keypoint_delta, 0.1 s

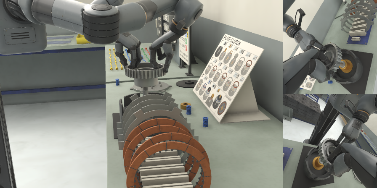R 62 280 1201, 6 100 -3, -91 6 42, 5, tips 17 37 123, 25 58 125, 6 57 124, -14 43 56. L -58 277 1262, 1 98 20, -91 -8 41, 4, tips 17 -38 123, 24 -58 125, 6 -59 125, -14 -43 56. Base. Camera 493, -1 29 96, 100 4 0

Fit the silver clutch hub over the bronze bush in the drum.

R497526504497501500506500496t507538479i498478490m500482489r500500500 L498526503504501496496500500t503465480i498520491m500519489r500500500 B500500500
